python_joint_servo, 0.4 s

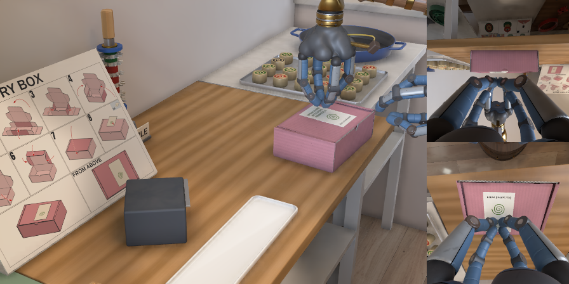R joints -24 11 10 88 -2 -99 -28, 604 -102 112, 0 0 -100, 76 65 0, 11, tips 0 -15 179, 15 0 179, 0 15 179, -15 0 179. L joints -86 -15 10 94 -62 -68 46, 436 -88 109, 88 -7 -47, -27 73 -62, 31, tips 0 8 176, 10 -3 177, 0 -42 179, -43 0 179. Torso joints 625. Base. Camera 158 1192 647, 45 -78 -43, -87 -50 -1
right.servo_j([-0.411, 0.194, 0.179, 1.540, -0.034, -1.731, -0.481])
right.gripper.move(0.011)
right.move_thumb(0.000, -0.015, 0.179)
right.move_index(0.015, 0.000, 0.179)
right.move_middle(0.000, 0.015, 0.179)
right.move_ring(-0.015, 0.000, 0.179)
left.servo_j([-1.498, -0.256, 0.179, 1.635, -1.079, -1.192, 0.801])
left.gripper.move(0.031)
left.move_thumb(0.000, 0.008, 0.176)
left.move_index(0.010, -0.003, 0.177)
left.move_middle(0.000, -0.042, 0.179)
left.move_ring(-0.043, 0.000, 0.179)
torso.move(0.625)
base.move(0.000, 0.000, 0.000)

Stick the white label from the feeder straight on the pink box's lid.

right.servo_j([-0.408, 0.201, 0.180, 1.515, -0.035, -1.714, -0.483])
right.gripper.move(0.033)
right.move_thumb(0.000, -0.026, 0.179)
right.move_index(0.027, 0.000, 0.179)
right.move_middle(0.000, 0.026, 0.179)
right.move_ring(-0.026, 0.000, 0.179)
left.servo_j([-1.498, -0.256, 0.179, 1.634, -1.079, -1.191, 0.802])
left.gripper.move(0.050)
left.move_thumb(0.000, 0.035, 0.179)
left.move_index(0.034, 0.000, 0.179)
left.move_middle(0.000, -0.034, 0.179)
left.move_ring(-0.035, 0.000, 0.179)
